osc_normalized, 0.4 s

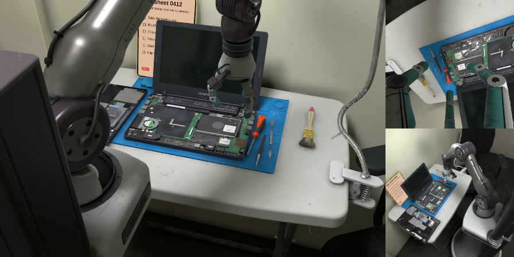R 430 -173 150, 4 -2 -100, 75 67 2, 72, tips 0 -47 123, 35 20 123, -35 20 123. Camera -319 -308 681, 75 23 -62, 29 -96 -2

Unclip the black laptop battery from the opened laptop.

[0.429, 0.502, -0.228, 0.050, -0.056, -0.727, 0.09, 0.000, 0.046, -0.006, -0.076, -0.041, -0.018, 0.076, -0.041, -0.018]
